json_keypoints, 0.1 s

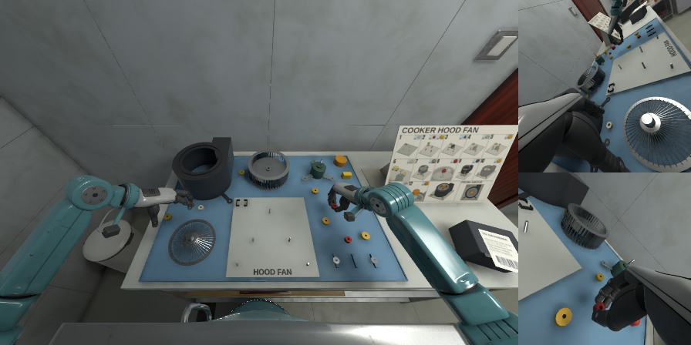R 452 -272 861, 0 0 -100, 98 20 0, 12, tips 15 32 124, 24 57 125, 7 60 125. L 398 273 904, 0 0 -100, -62 78 0, 96, tips 15 12 123, 21 -106 124, 4 -106 125. Base. Head 0 49. Camera 131 0 1405, 66 0 -75, 0 -100 0
{"right": {"points": [451.6, -272.1, 980.9, 436.2, -275.4, 860.9, 467.2, -268.9, 860.9], "thumb": [14.9, 32.2, 124.3], "index": [24.0, 57.5, 125.2], "middle": [6.5, 60.4, 124.6]}, "left": {"points": [398.2, 273.8, 1023.6, 362.0, 318.8, 903.5, 434.3, 228.0, 903.7], "thumb": [15.2, 12.0, 123.1], "index": [21.2, -105.7, 124.2], "middle": [4.1, -106.2, 125.3]}, "base": [0.0, 0.0, 0.000], "head": [0.000, 0.851]}

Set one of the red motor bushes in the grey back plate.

{"right": {"points": [417.8, -219.9, 995.5, 407.6, -221.9, 875.6, 427.2, -217.8, 875.5], "thumb": [16.9, 43.7, 120.8], "index": [22.9, 52.1, 123.3], "middle": [6.0, 56.0, 123.3]}, "left": {"points": [398.1, 274.0, 1023.6, 361.9, 319.0, 903.5, 434.2, 228.3, 903.7]}, "base": [-0.1, 0.1, 0.000], "head": [-0.003, 0.852]}
